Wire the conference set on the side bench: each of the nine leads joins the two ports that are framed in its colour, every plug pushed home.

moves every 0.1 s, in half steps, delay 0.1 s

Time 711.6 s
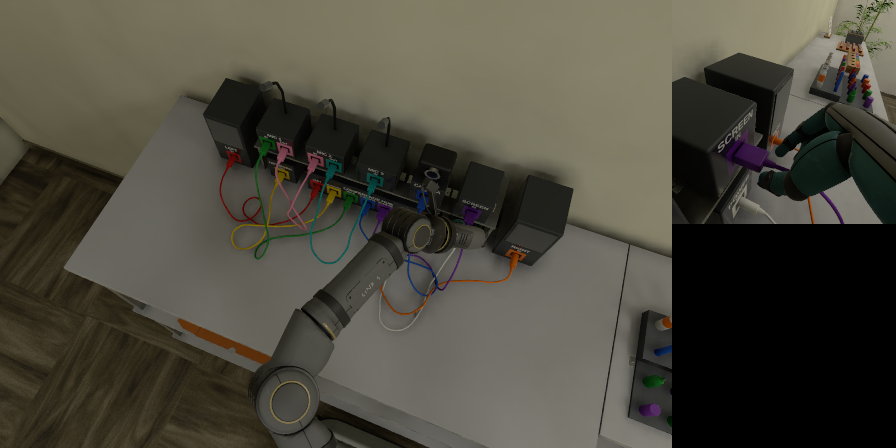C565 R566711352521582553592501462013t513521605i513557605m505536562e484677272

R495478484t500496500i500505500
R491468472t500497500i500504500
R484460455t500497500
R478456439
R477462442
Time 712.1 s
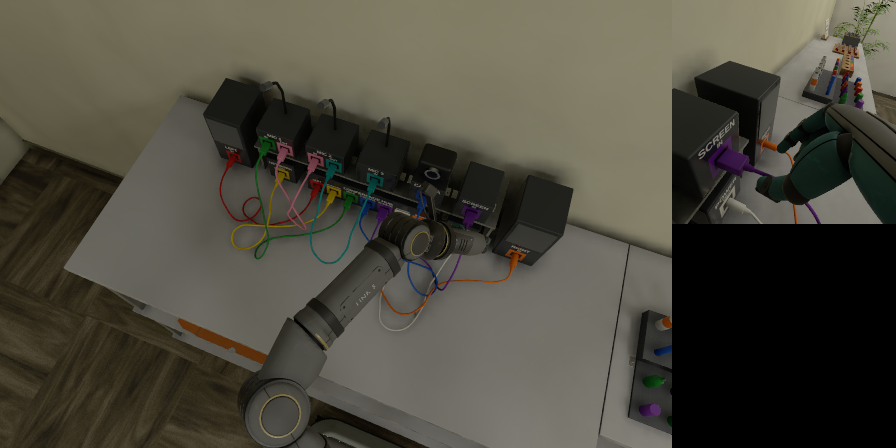C565 R563704344521582553592501462019t513517605i513562605m505536562e479673266

R483470453
R493484473
hold
R500498497
hold
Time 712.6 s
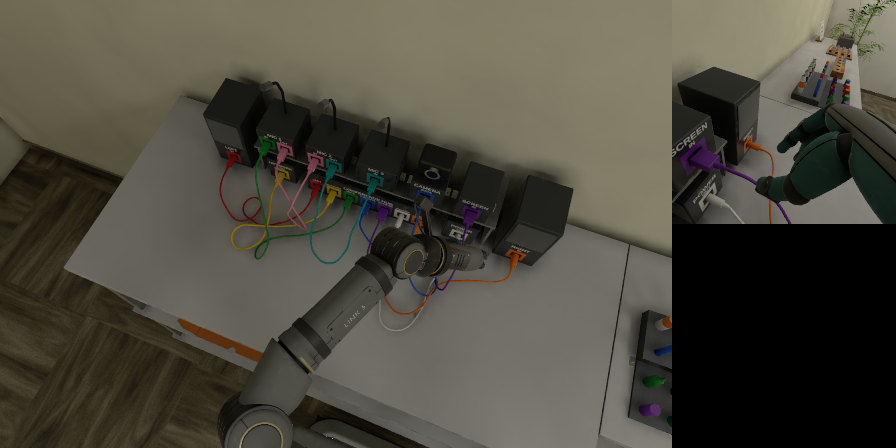C565 R561700338521582553592501462019t513517605i513562605m505536562e476670261

hold
R496492485t500497500i500502500
R491486472t500494500i500506500e490486473
R491488472e499468466
Re519452466
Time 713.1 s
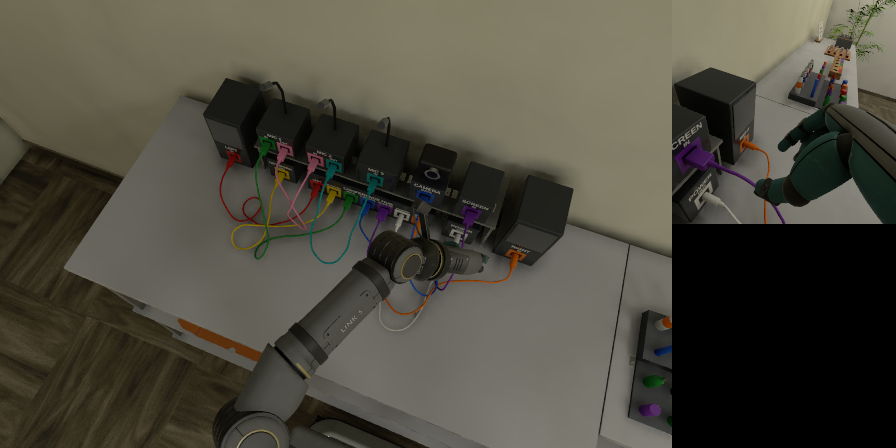C565 R559698334521582553592501462026t513513605i513566605m505536562e475668257

Re535444469
Re543444471
Re546448471
R494490485500498500500t500494500i500505500e533454458
R481478457500496500500i500506500e510462436
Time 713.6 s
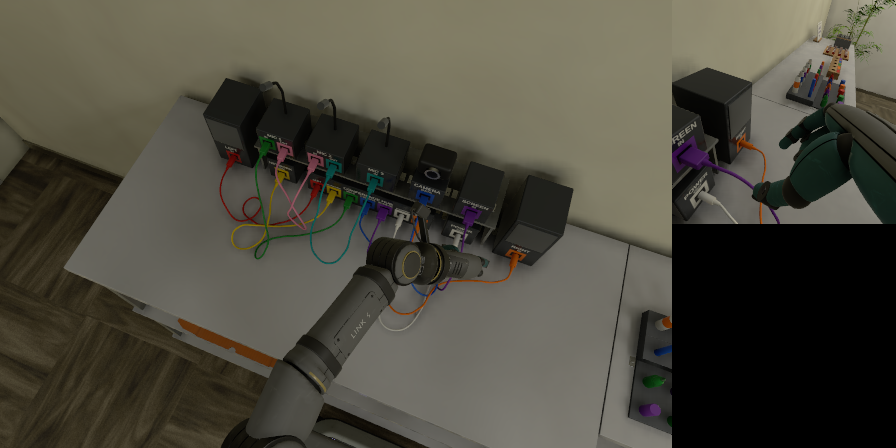C565 R559698333521582553592501462029t513511605i513568605m505536562e483656250

R473474443500486500500
R471480447500474500500t500497500
R474490462500464500500
R476498471498458501500
R477500475500456500500
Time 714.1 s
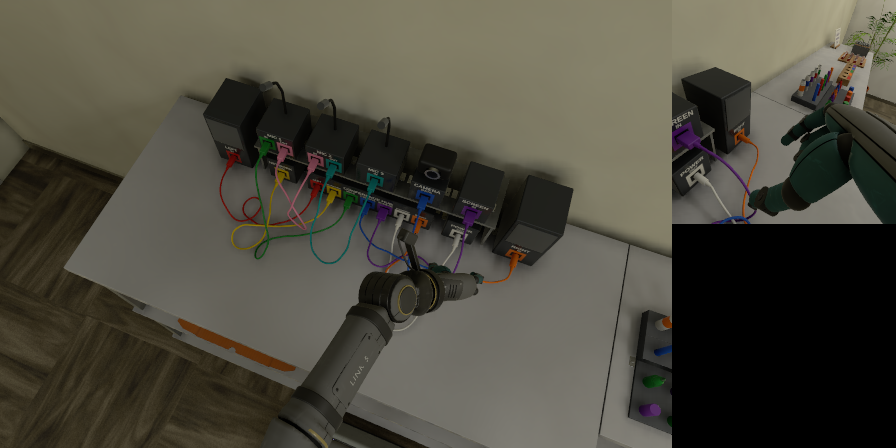C565 R552694323510582556598501482037t513505605i513573605m505536562e484649231

R477498475500454500500
R477498475500454500500
R475498476500454500500
R475498476500456500500
R475498476500456500500
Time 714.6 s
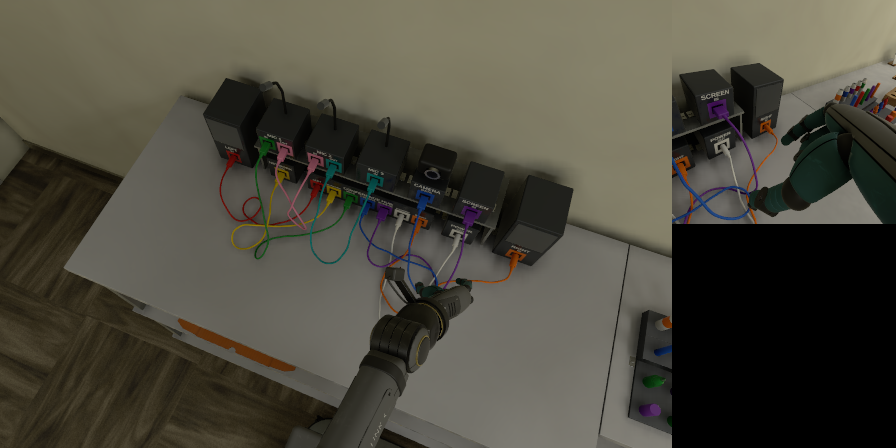C565 R545694317490582556599500517037t513505605i513573605m505536562e489646215

R476498478500454500500
R476498478500454500500
R475498479500454500500
R475496479500454500500
R475496479500454500500
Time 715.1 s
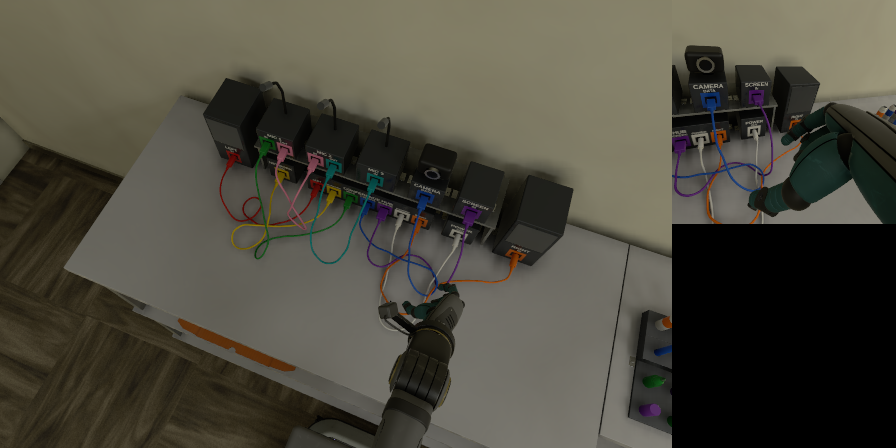C565 R538693312471582550586500550037t513505605i513573605m505536562e499646203

R476498478500454500500
R479498481500460500500
R482498486500468500500
R488500491498480501500
R495500496498490501500
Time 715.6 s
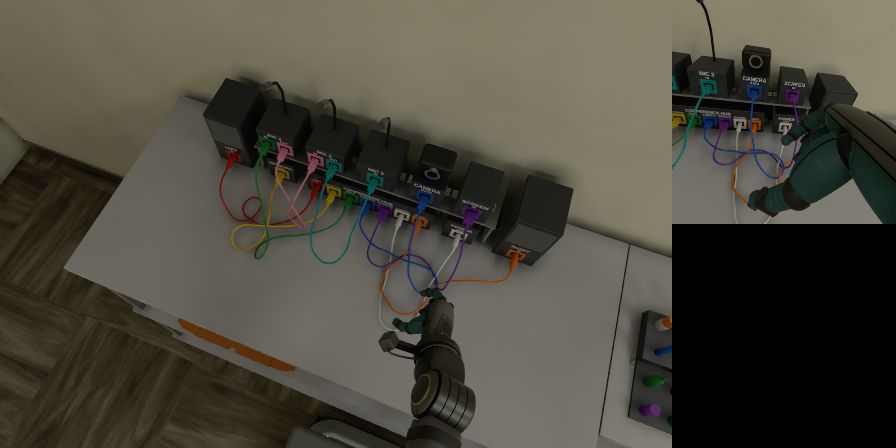C565 R533693308458582540569500572037t513505605i513573605m505536562e508647196

hold
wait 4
R502500503
hold
hold
hold
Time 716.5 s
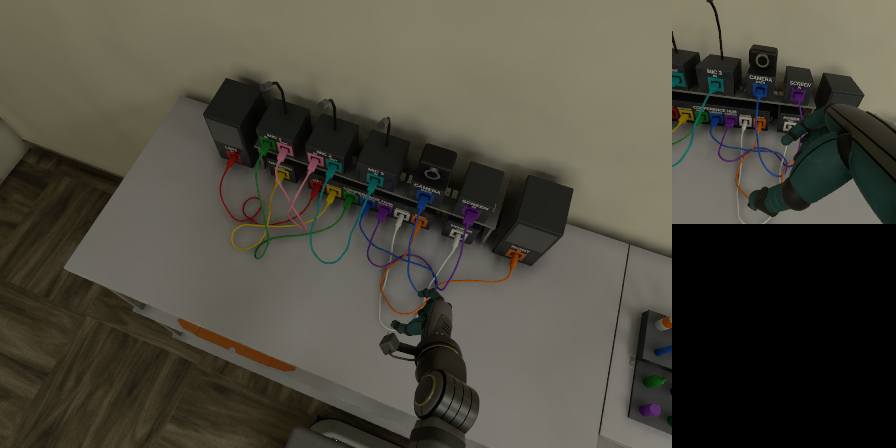C565 R533693308458582539568500573037t513505605i513573605m505536562e509646196

hold
hold
hold
hold
hold
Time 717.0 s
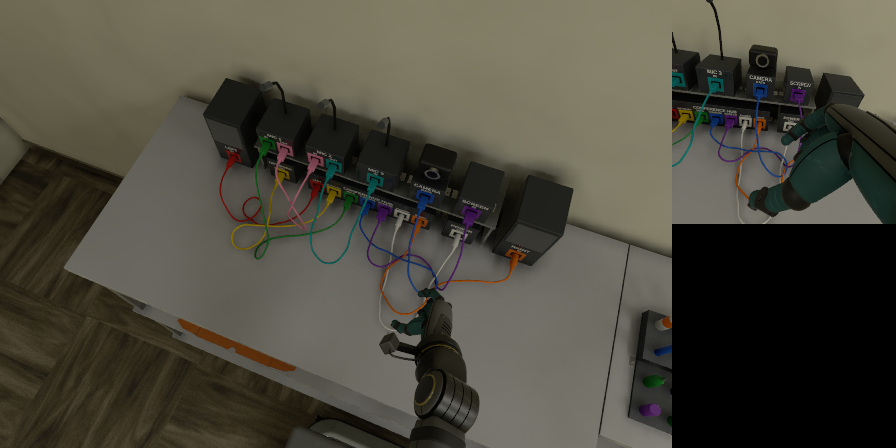C565 R533693308458582539568500573037t513505605i513573605m505536562e509646196

hold
hold
hold
hold
hold
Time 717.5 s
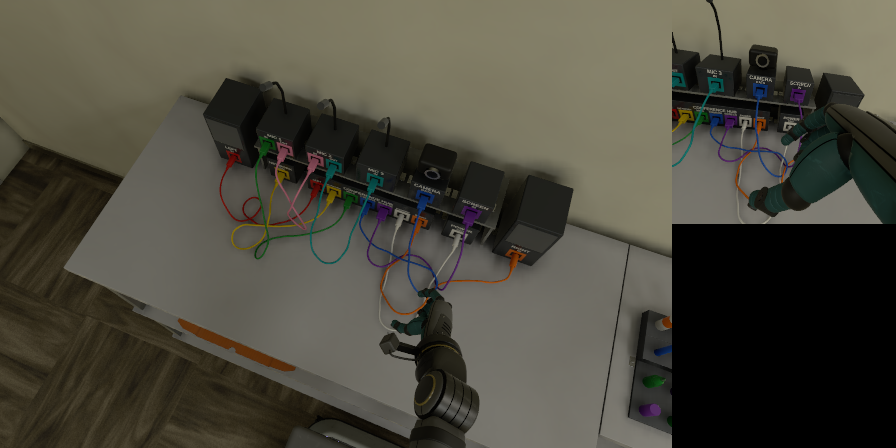C565 R533693308458582539568500573037t513505605i513573605m505536562e509646196

done
